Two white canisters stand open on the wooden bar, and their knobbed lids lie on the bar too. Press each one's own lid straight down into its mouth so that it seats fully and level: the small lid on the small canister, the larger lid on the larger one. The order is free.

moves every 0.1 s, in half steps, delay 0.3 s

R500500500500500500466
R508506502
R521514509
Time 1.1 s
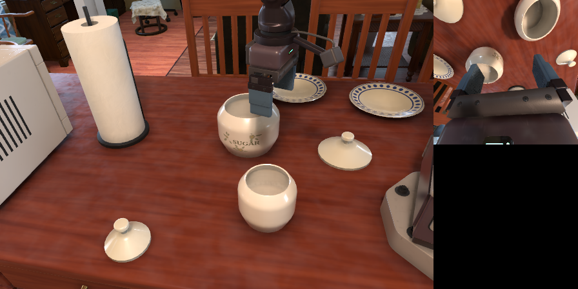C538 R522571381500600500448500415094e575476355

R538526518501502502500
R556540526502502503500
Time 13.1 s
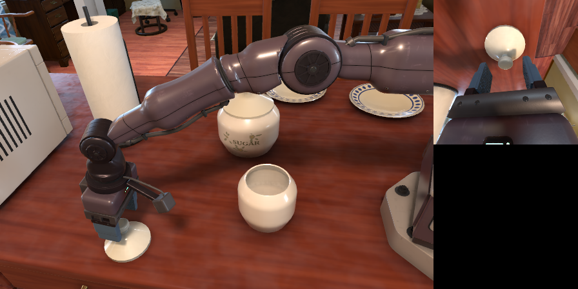C538 R448612345486599503480500402060e525539344

hold
R500498500500500500460
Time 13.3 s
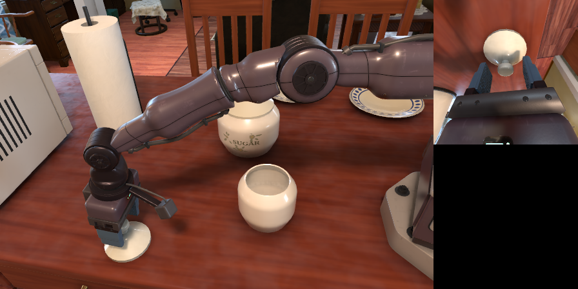C538 R448614345486599503481500402060e525540344

R500498500500500500460
R500500500500500500460
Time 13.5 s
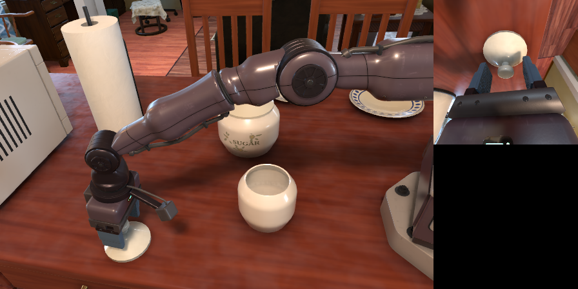C538 R448614345486599503481500402060e525540344

R500500500500500500466
hold
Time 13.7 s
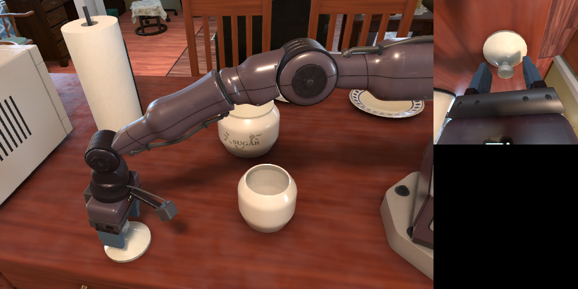C538 R448614345486599503481500402045e525540344

hold
hold
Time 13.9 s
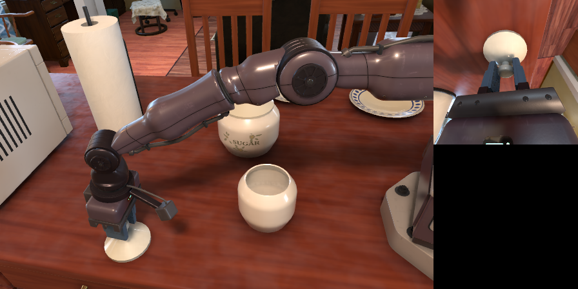C538 R448614345486599503481500402025e525540344

hold
R503486501
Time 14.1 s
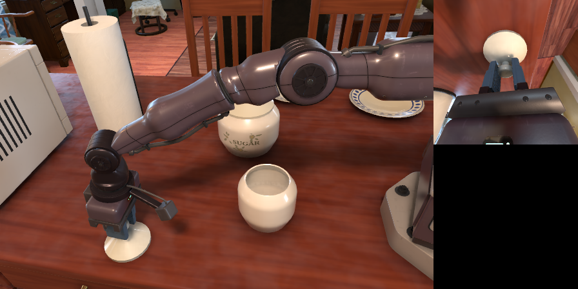C538 R448614345486599503481500402024e525540344

R507468501498500501500
R521444504
R537430509
